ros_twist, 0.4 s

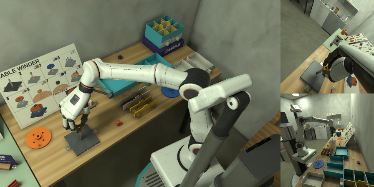R 384 474 912, 0 -1 -100, -32 95 -1, 11, tips 21 50 176, 34 82 179, 8 81 177, -14 61 79, -31 59 72. Base. Camera -264 582 1913, 54 -35 -77, -47 -88 7

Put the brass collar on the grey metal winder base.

twist: {linear: {x: 0.001, y: 0.002, z: -0.012}, angular: {x: 0.09, y: 0.12, z: 0.00}}
gripper: {position: 0.000}
thumb: {thumb_x: 0.000, thumb_y: 0.000, thumb_z: 0.000}
index: {index_x: 0.000, index_y: 0.000, index_z: 0.000}
middle: {middle_x: 0.000, middle_y: 0.000, middle_z: 0.000}
ring: {ring_x: 0.000, ring_y: 0.000, ring_z: 0.000}
little: {little_x: 0.000, little_y: 0.000, little_z: 0.000}
cmd_vel: {linear: {x: 0.000, y: 0.000}, angular: {z: 0.000}}
